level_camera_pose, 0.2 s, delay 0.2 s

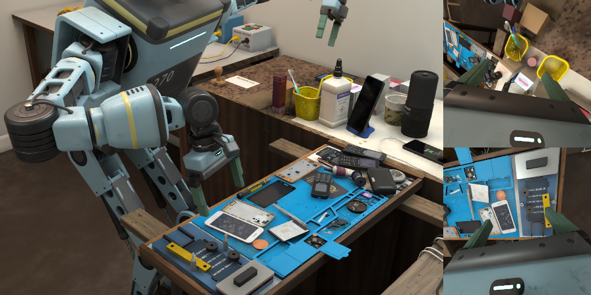R 0 621 943, 23 97 -6, -63 10 -77, 110. L 348 510 1724, -25 89 -38, 50 46 74, 110. Base. Camera 1535, 0 47 88, 100 0 0
R500655486523597494437510423110 L587628681475589462550546574110 B500500500

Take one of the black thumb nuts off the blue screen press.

R495659481517598488430504429110 L587627681
